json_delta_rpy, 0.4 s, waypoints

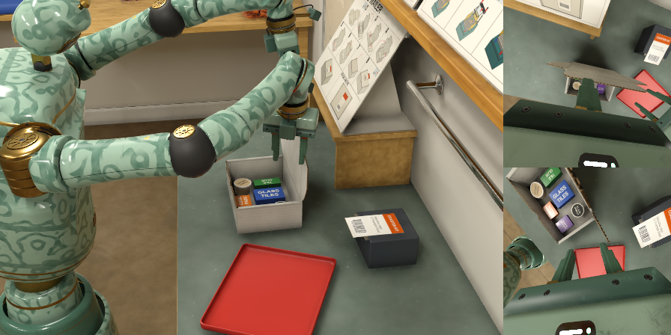R 611 -127 223, 0 17 -99, 93 -36 -7, 46. L 657 81 323, 16 -1 -99, -1 -100 0, 0. Base. Camera 350 -1391 933, 12 86 -50, 99 -15 -3

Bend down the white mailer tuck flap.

{"right": {"position": {"x": 35.7, "y": 2.9, "z": 5.0}, "rotation": {"roll": -0.9, "pitch": -3.6, "yaw": 20.5}, "grip": 0.48}, "left": {"position": {"x": 0.6, "y": 0.0, "z": 0.0}, "rotation": {"roll": 0.0, "pitch": -0.2, "yaw": 0.0}}, "base": {"forward": 0.1, "left": -0.2, "turn_left": 0.0}}
